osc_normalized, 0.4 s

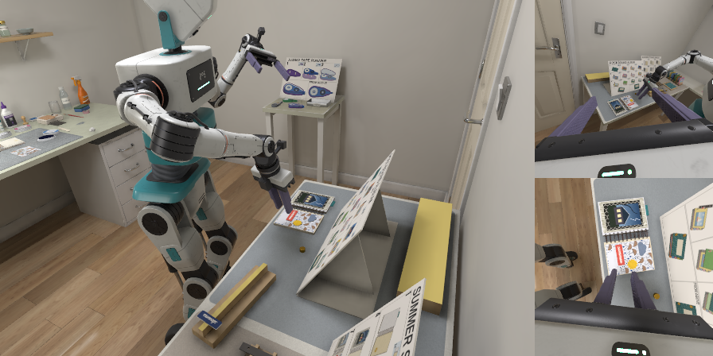R 424 -137 88, 17 27 -95, 86 -51 1, 33. L 314 314 416, 55 -76 -35, -66 -65 37, 128. Base. Camera 605 -1026 704, -22 85 -49, 97 22 -6

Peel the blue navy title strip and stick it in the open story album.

[-0.129, -0.491, 0.027, -0.002, 0.012, -0.444, 0.48, 0.000, 0.000, 0.000, 0.000, 0.000, 0.000, -1.00, 0.000, 0.000, 0.000]
